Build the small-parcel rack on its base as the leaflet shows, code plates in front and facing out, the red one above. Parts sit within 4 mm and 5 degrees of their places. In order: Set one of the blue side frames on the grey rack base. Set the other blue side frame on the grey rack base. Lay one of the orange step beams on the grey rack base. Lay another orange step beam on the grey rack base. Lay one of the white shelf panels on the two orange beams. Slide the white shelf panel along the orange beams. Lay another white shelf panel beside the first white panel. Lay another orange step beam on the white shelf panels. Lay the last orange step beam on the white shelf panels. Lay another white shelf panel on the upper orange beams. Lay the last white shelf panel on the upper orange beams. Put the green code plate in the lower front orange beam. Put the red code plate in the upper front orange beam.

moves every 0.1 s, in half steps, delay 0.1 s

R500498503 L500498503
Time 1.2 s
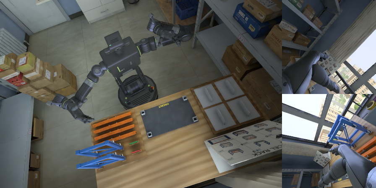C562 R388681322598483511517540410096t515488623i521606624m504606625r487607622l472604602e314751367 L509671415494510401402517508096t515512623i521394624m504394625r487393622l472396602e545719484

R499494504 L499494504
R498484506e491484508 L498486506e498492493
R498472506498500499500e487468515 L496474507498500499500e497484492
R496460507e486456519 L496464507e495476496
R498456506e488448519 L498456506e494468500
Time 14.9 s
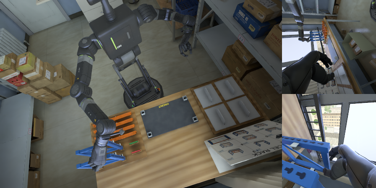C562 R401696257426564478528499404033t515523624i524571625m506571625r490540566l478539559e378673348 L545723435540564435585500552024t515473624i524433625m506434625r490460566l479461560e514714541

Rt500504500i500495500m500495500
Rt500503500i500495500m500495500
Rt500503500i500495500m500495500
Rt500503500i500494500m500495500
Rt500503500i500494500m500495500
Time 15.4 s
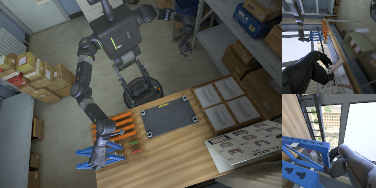C562 R401696257426564478528499404018t515529624i524562626m506562625r490540566l478539559e378673348 L545723435540564435585500552024t515473624i524433625m506434625r490460566l479461560e514714541

Rt500503500i500494500m500495500
Rt500504501i500494500m500495500
Rt500499500i499499499m500494499
Rt500502499i499497499m500499499
Rt500510497i499495498m500497498r500500499
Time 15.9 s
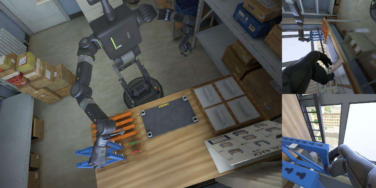C562 R401696257426563478528499404012t515529625i524556626m506555626r490540566l478539559e378673348 L545723435540564435585500552024t515473624i524433625m506434625r490460566l479461560e514714541

Rt501517495i499492498m500495497r500500497l501500497
Rt501519494i498491497m500493496
Rr500500497
Ri498490496m499492496r500500497l501501497
R500494500
R499490502m499493497r500500497l500501498
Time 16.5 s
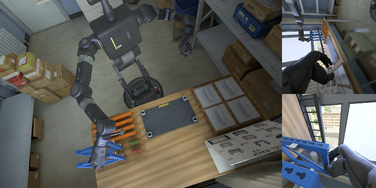C562 R401696257426564478528499404009t515531624i524555626m507556625r491540562l479539556e378673348 L545723435540564435585500552024t515473624i524433625m506434625r490460566l479461560e514714541

R499482502r499500497l500500498
R499472502
R500464503t501518494r500501498l500501498
R502458504
R502456504
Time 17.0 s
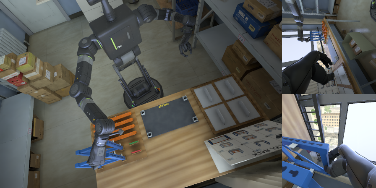C562 R401692256426564478528499404009t516531624i525555626m506556625r490540558l479540552e378671348 L545723435540564435585500552024t515473624i524433625m506434625r490460566l479461560e514714541

R502458504r499501499l500501499
R506464505500498500500
R511470509500496500500
R521476516500492500500r500502499
R533482526500488500500
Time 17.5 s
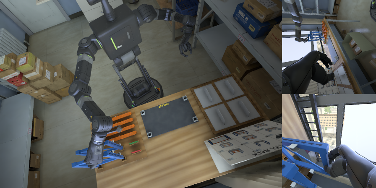C562 R403684257427564477530499404009t516531624i525555626m506556625r490541557l478542551e379667348 L545723435540564435585500552024t515473624i524433625m506434625r490460566l479461560e514714541

R548488537500484500500
R561492546500480500500
R573494553500476500500
R580494560500474500500e496504502
R586496565502470501500e506502500
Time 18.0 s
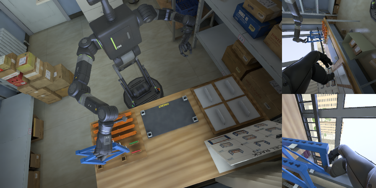C562 R416681266431563465544499410009t516531624i525555626m506556625r490543556l478542551e377669348 L545723435540564435585500552024t515473624i524433625m506434625r490460566l479461560e514714541

R591494566502470501500e513500501
R594496566503470500500
R592494565501470498500
R591494566501468498500
R589494565500468500500
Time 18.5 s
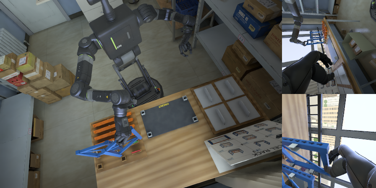C562 R440681281442564449566500425009t516532624i525555626m506556625r490543556l478542551e381670348 L545723435540564435585500552024t515473624i524433625m506434625r490460566l479461560e514714541

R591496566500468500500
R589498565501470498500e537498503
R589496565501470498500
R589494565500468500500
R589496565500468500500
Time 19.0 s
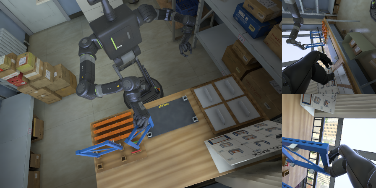C562 R464681297458564435584500446009t516532624i525555626m506556625r490543556l478542551e389671349 L545723435540564435585500552024t515473624i524433625m506434625r490460566l479461560e514714541

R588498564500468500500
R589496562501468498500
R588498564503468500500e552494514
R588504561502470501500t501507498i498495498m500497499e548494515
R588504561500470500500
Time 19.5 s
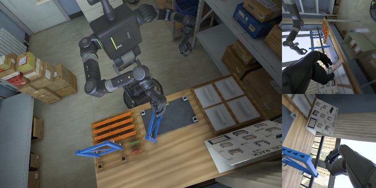C562 R489681313478564427596500471000t516542621i524550624m506550623r490543556l478542551e402671352 L546723436540564435585500552024t515473624i524433625m506434625r490460566l479461560e514714541

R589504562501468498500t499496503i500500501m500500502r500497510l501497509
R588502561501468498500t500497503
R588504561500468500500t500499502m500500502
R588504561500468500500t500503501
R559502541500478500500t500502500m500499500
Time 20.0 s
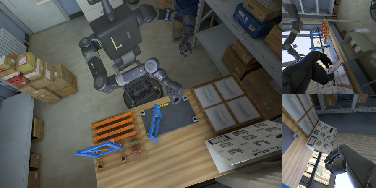C562 R513682328498564423600501498000t515539624i524551625m506550625r490540565l479539559e415671357 L545723436540564435585500552024t515473624i524433625m506434625r490460566l479461560e514714541

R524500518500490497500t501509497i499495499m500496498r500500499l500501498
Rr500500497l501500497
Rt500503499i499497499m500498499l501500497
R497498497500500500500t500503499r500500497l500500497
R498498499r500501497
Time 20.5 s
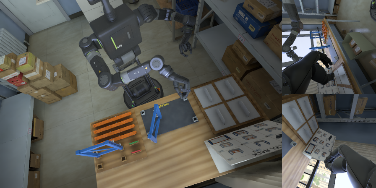C562 R521683333506564424600500508000t515542624i524550626m506550625r490540563l479539557e420671360 L545723435540564435585500552024t515473624i524433625m506434625r490460566l479461560e515714541

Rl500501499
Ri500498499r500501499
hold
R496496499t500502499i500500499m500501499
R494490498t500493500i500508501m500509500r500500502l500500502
